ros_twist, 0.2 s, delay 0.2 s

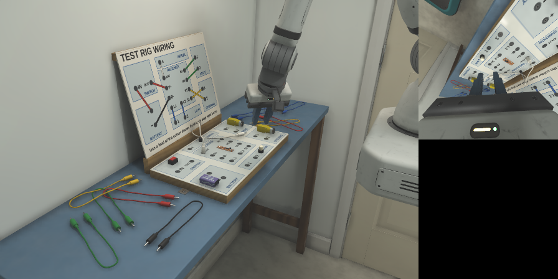R 457 42 971, 30 -33 -89, 74 67 0, 22. Base. Camera 91 908 1346, 48 -77 -43, -85 -53 0

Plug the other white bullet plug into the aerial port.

twist: {linear: {x: 0.055, y: -0.046, z: -0.034}, angular: {x: -0.15, y: -0.06, z: -0.66}}
gripper: {position: 0.023}
cmd_vel: {linear: {x: 0.000, y: 0.000}, angular: {z: 0.00}}
